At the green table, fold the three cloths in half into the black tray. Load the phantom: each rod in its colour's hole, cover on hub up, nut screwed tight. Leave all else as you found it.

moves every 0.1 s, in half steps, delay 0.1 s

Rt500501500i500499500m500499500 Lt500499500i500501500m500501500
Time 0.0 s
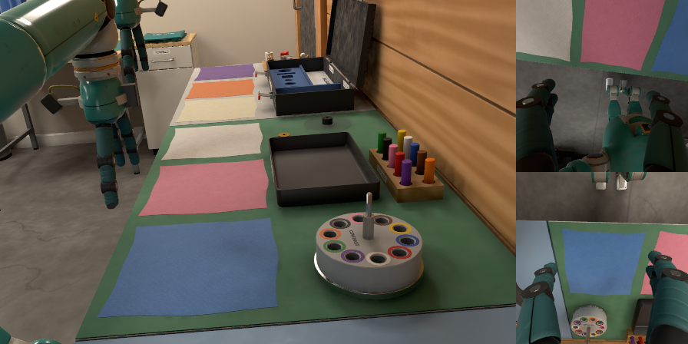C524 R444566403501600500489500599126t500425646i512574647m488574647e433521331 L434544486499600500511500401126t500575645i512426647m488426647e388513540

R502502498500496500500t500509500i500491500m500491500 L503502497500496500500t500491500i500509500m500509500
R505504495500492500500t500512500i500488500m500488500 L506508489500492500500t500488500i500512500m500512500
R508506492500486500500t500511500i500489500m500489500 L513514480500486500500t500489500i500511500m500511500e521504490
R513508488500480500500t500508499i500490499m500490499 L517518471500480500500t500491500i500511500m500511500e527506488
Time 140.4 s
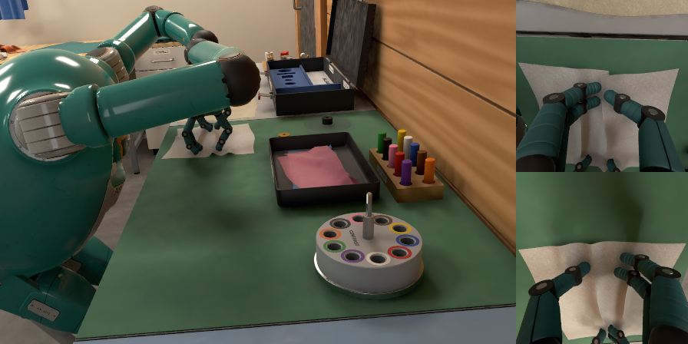C524 R462603526499600500400499499034t500477643i512532645m488524645e486546456 L460604571498600500600502501005t500512642i512490644m488490644e417534631

Rt500487502i500503501m500511501 Lt500522503i500476502m500476502
Rt500487502i500503501m500509501 L500502500t500520502i500478501m500478501
Rt500487502i500503501m500507501 Lt500517501i500482500m500482500
Rt500488502i500504501m500503501 Lt500515501i500487500m500487500
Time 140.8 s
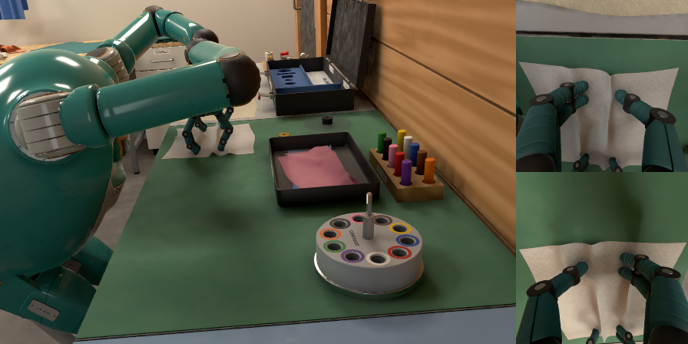C524 R463603526499600500400499499048t500469644i512534646m488533646e486545456 L460603571498600500600502500047t500531645i512467646m488467646e417534631

Rt500489502m500503501 Lt500513501i500491500m500491500
Rt500489501m500503500 Lt500506500i500499500m500498500
Rt500489501m500504500 L504506501t500494500i500507500m500508500
Rt500489501i500503500 Lt500481497i500517499m500517499
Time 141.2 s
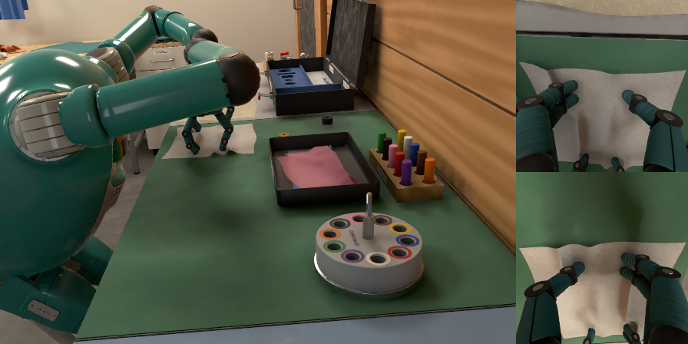C524 R463603526499600501400499499052t500465645i512535647m488533647e486545456 L460603571498600500600502501063t500538645i512458646m488458646e417534631

Rt500489500m500505500 Lt500470492i500525496m500526496
Rt500487500i500505500m500507500 Lt500473492i500522496
Ri500505500m500508500 Lt500486496i500515497
R502506498t500488501m500509501 Lt500498502i500505500m500505500
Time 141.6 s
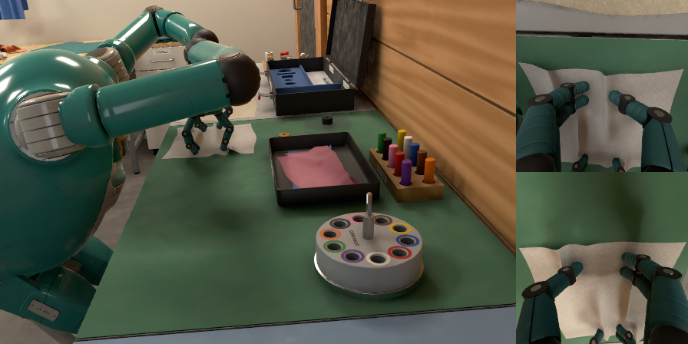C524 R463603526499600500400499499056t500463645i512536646m488534646e486545456 L460604571498600500600502500014t500511638i512480643m488480643e417534631

Rt500488501 L500504500t500519508i500491504m500492504
Rm500509501 L500506500t500532507i500482504m500482504
Rt500493501m500504501 Lt500537504i500478503m500479503
Rt500507500i500495500m500497500 Lt500536502i500477502m500477502
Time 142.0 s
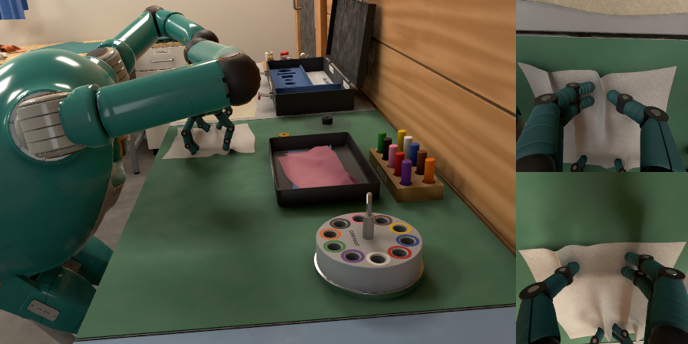C524 R463603526500600501400500499065t500457646i512540647m488536646e486545456 L460603571498600500600502500029t500523643i512477645m488477645e417534631

R502508500t500517498i500488499m500489499 Lt500531500i500480501m500480501
Rt500527495i500481497m500483497 L503508503t500526500i500484501m500484501
Ri500484497m500484497 L500508502i500487501m500487501
Rt500518496i500489498 L496506501t500492501i500489501
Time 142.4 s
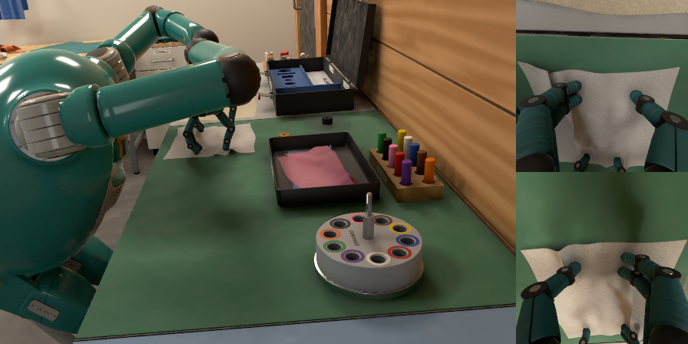C524 R464603526500600501400500499039t500470644i512528645m488524645e486545456 L461603571498600500600502501077t500556645i512461646m488461646e417534631

Rt500507499i500494500m500494500 Lt500483501
R500504500t500500502i500497501m500498501 Lt500482501i500492501m500493501
R500506500t500497503i500499502m500500502 L496506501t500487500i500495501m500495500
Lt500490500i500497501m500497501
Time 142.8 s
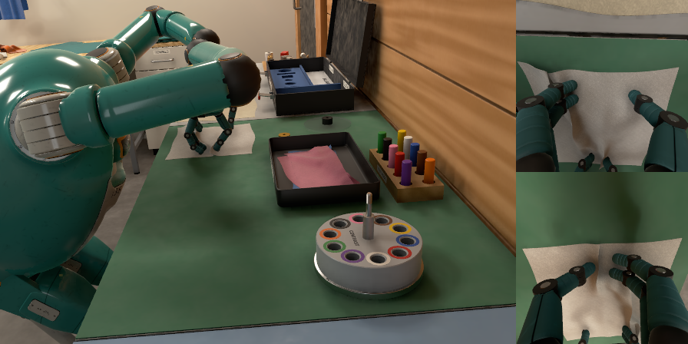C524 R463603526499600500400499499021t500482642i512522644m488517644e486546456 L461603571498600500600502501070t500544646i512457647m488457647e417534631

Rt500497502 Lt500491500i500498501
Rt500497502 Li500499501m500501501
Rm500501501 Li500500501m500501500
R502508500t500496502 Lm500502500
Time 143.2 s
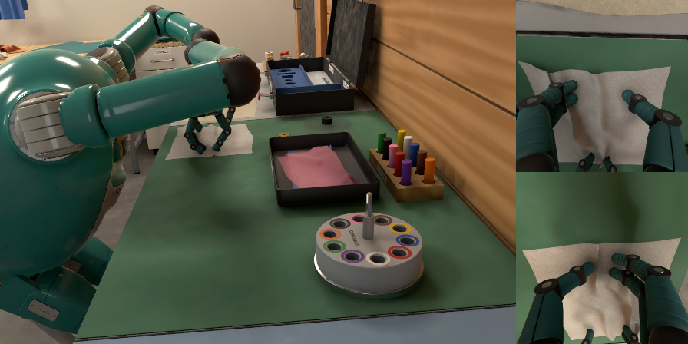C524 R463603526499600500400499499021t500481643i512521645m488517645e486546456 L461603571498600500600502501063t500537646i512458647m488457647e417534631

R502506500 Lt500497499i500501500m500503499
L498506502i500502500m500504499
Ri500500501 Lm500504499
Lt500499500i500502500m500503500
R502508500 Lt500501500i500503500
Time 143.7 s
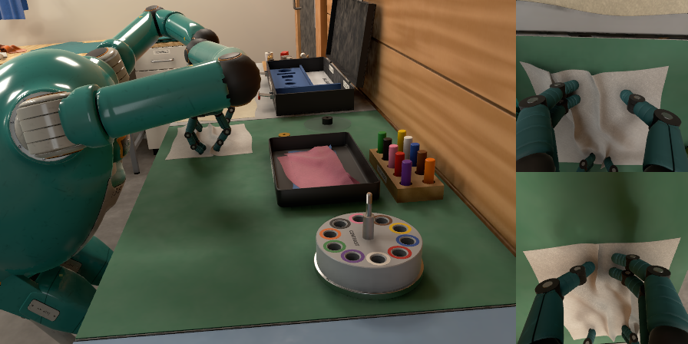C524 R463603526499600500400499499021t500481644i512521646m488517646e486545456 L460603571498600500600502501057t500536645i512460647m488462646e417534631

Rt500495501i500502501m500502501 Lt500503500i500501500m500499500
Rt500489502i500508501m500509501 Lt500504500m500499500
R502506500t500482502i500515501m500518501 L502506502t500505500
Rt500480502i500518501m500522501
Rt500480501i500517501m500521500 Lt500505501i500501501
Rt500482500i500514500m500517499 Lt500505501
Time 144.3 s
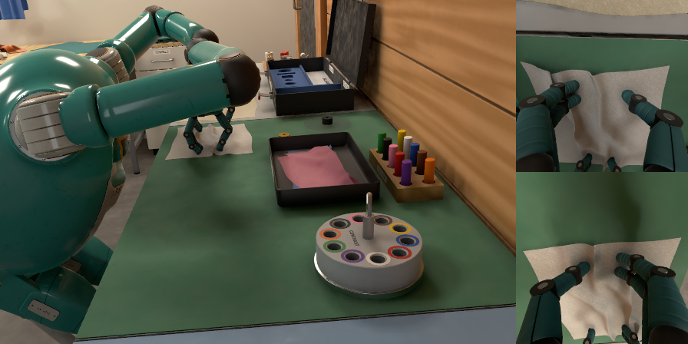C524 R463603526499600501400499499046t500470645i512533646m488532647e486545456 L460603571498600500600502501061t500539645i512460646m488461646e417534631

Rt500483500i500511500m500513499
Rt500485500i500510500 Lt500505501
Rt500487500m500504500
Rt500494501i500504500m500500501
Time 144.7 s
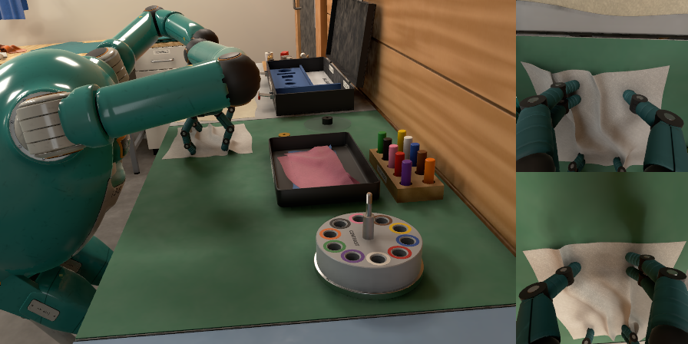C524 R462603526499600501400499499069t500459645i512542646m488546646e486545456 L460603571498600500600502501062t500540645i512461647m488461646e417534631

Rt500506500i500495500m500493500
Rt500516499i500488499m500487500 Lt500505500
Rt500524496i500482498m500481498
Rt500521496 Li500501500
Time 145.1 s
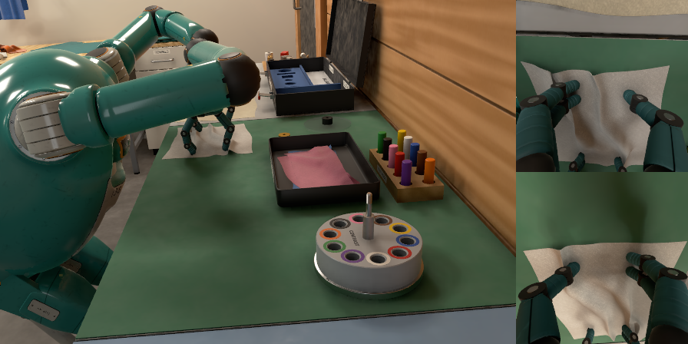C524 R463603526500600501400500499057t500464645i512539646m488538646e486545456 L460603571498600500600502501063t500541646i512460647m488461646e417534631

Rt500512498i500490499m500492499 Lt500505500i500499500m500497500
Rt500495502i500499501m500502501 L502504500
Rt500482504i500508502m500511502 Li500498500
R504502499t500478504i500511502m500514502 L502506500
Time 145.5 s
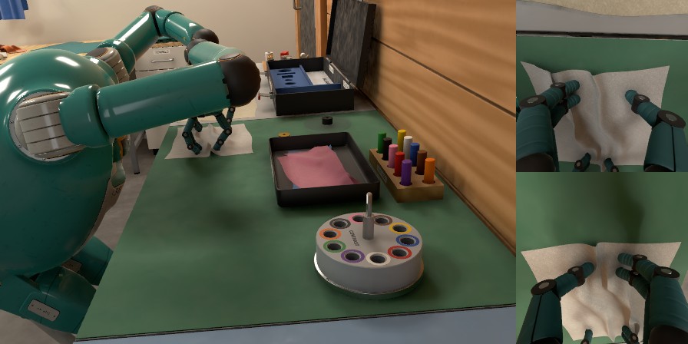C524 R463603526499600500400499499035t500477643i512531645m488528645e486546456 L460603571498600500600502501067t500544645i512460647m488459646e417534631

Rt500480502i500512501m500514501
Rt500483501i500511500
R502506500t500485500i500509500m500503500 Li500498501
Rt500488500 Lt500501501
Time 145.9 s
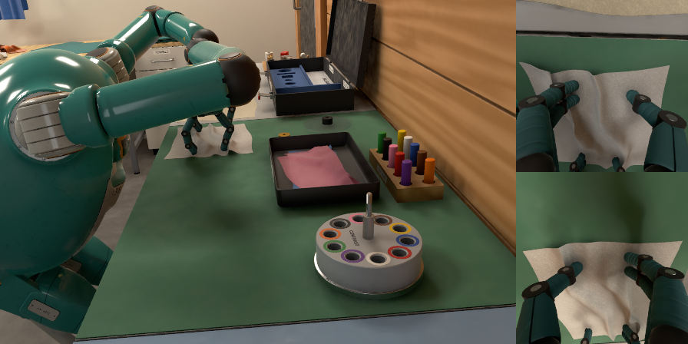C524 R463603526499600501400499499065t500460645i512542646m488543647e486545456 L460603571498600500600502501068t500544645i512459646m488459646e417534631

Rt500487500i500507500m500501500 Lt500503501i500495501m500497501
hold
Rt500487500i500509500m500504500 Lt500506500i500492500m500496500
Rt500488500m500503500 Lt500507500i500491500m500496500
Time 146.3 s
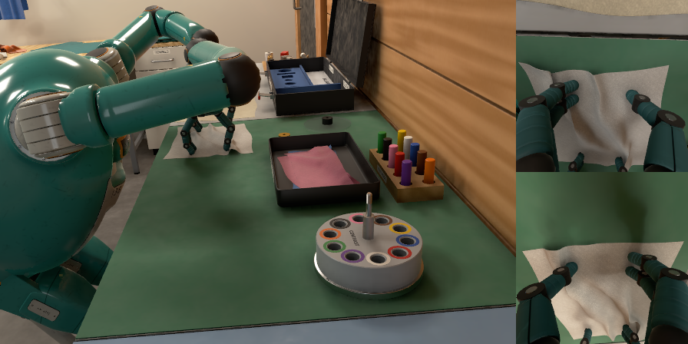C524 R463603526499600501400499499074t500454645i512547646m488543647e486545456 L460603571498600500600502501068t500544646i512459647m488458647e417534631

Ri500504500 Li500491500m500495500
Rt500493500m500499500 Lt500504499i500491500
Rt500507500i500494500m500494500 L498506502i500491500m500495500
Rt500517499i500487500m500488499
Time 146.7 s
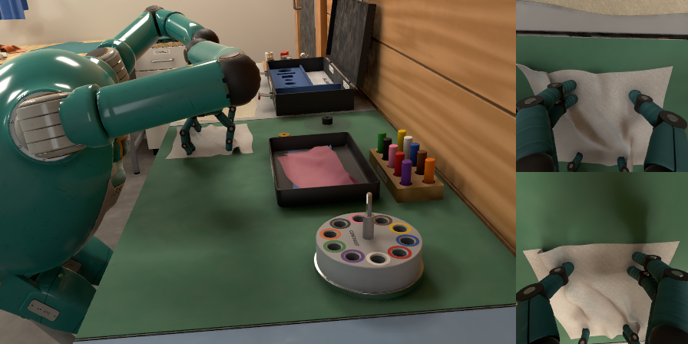C524 R463603526500600501400500499081t500450645i512550646m488545647e486545456 L460603571498600500600502500076t500549646i512455647m488456647e417534631

Rt500524497i500481499m500483498 Lt500501500
Rt500520498i500485499 L498506502t500499500m500495500
Rt500513498i500487499m500490499 Lt500498500
Rt500505500i500488499m500493500
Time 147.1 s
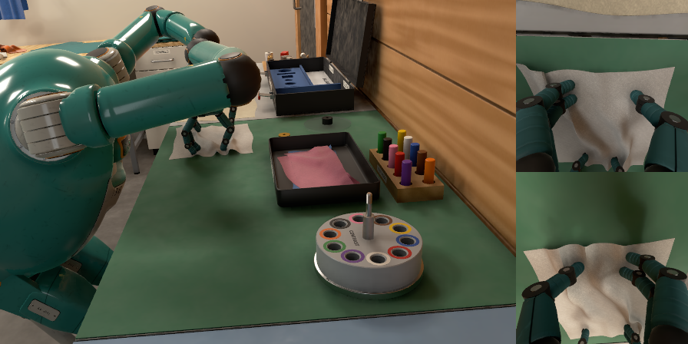C524 R463603526499600500400499499047t500471643i512540646m488529645e486546456 L460603571498600500600502501079t500550645i512454646m488454647e417534631

Rt500501501i500490500m500496501 Lt500496500i500500501m500501500
Rt500499501m500498501 Lt500492500i500505500m500506500
Lt500489500i500508500m500509500
Rt500499501 Lt500490500i500508500
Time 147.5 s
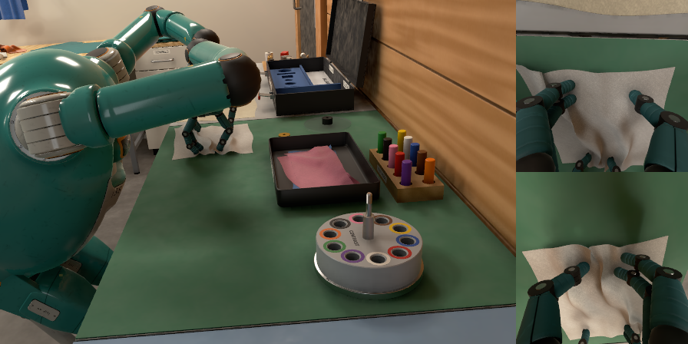C524 R463603526499600500400499499039t500473644i512534646m488525646e486546456 L460603571498600500600502501076t500548645i512454647m488455646e417534631

Rt500499501 Lt500491500i500508500m500507500
Rt500498501 Lt500494500
Lt500496500
hold
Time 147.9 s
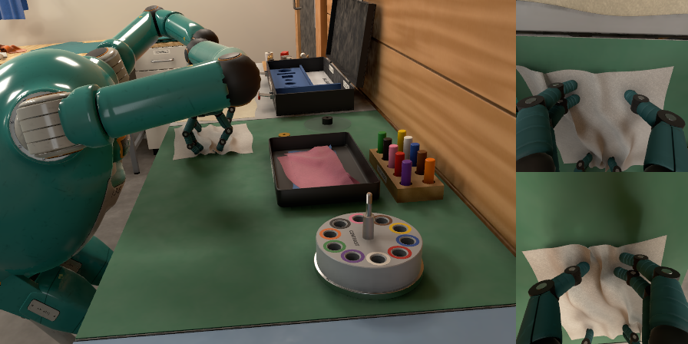C524 R463603526499600500400499499038t500473644i512532646m488525646e486546456 L460603571498600500600502501065t500541645i512458646m488460647e417534631

R502504500i500497500 Lt500498500i500504500m500503500
R502498500t500497501i500498501m500502501 L502500500t500499500
R502492500t500495501i500499501m500505501 L502494500i500503500
R502486500t500495501m500506501 L502486500t500499500i500502500
R500482498m500505500 L500482500t500503500i500497500m500496500
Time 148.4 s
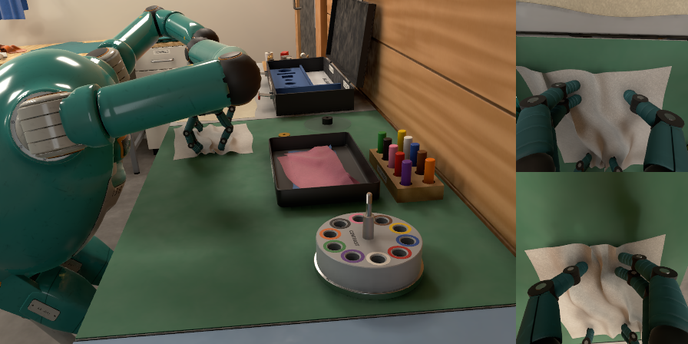C524 R463602527499600500400499499042t500470645i512531647m488527647e486545456 L460602571498600500600502500061t500540645i512461646m488462647e417534631

R500482498 L498484500t500506500i500493500m500492500
R500488500 L500488500
hold
Li500498500
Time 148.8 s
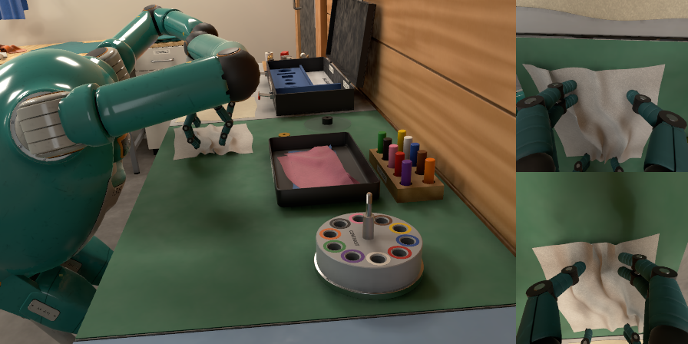C524 R463599526499600500400499499047t500468646i512531647m488531647e486543456 L460599571498600500600502501074t500546645i512455646m488455647e416533631

R500500500t500499500i500502500m500502500 L500500500t500498500i500502500m500502500
Rt500495500i500505500m500505500 L498500500t500495500i500505500m500505500
R500500500500498500500 L494500499500498500500
R502500502500496500500 L488500497500496500500t500495500i500505500m500505500
R502502502500494500500 L484500497500494500500t500496500
R502502502500494500500 L482500496500494500500t500499500i500501500m500501500
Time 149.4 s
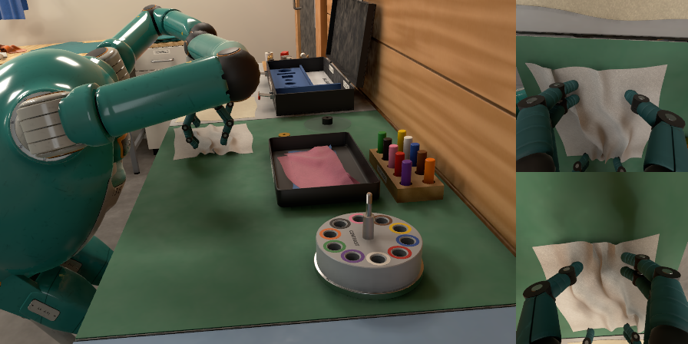C524 R463599527499600500400499497056t500463646i512536647m488535647e486543456 L458599570498600500600502503064t500541645i512460646m488460647e415533631

R502502502500494500500 L480500496500494500500t500495500i500504500m500504500
R500506502 L482504496500494500500t500499500i500501500m500501500
R500510502500496500500 L488510497500496500500i500501500m500501500
R502510502 L492512498t500502500
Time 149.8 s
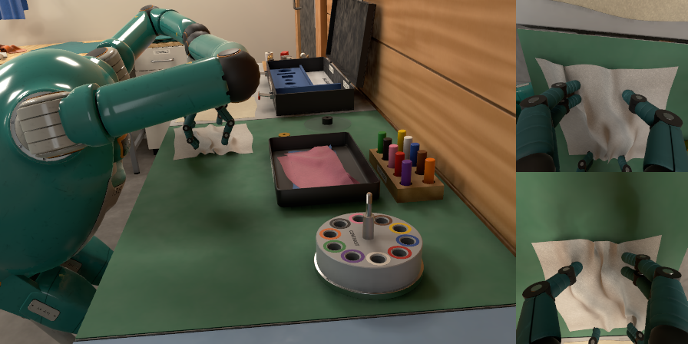C524 R463600527499600500400499493056t500463646i512536647m488536647e486544456 L455599570498600500600502507058t500538645i512462647m488462647e413534632

R502508502 L496510499
R500504502 L498506500t500501500
hold
hold
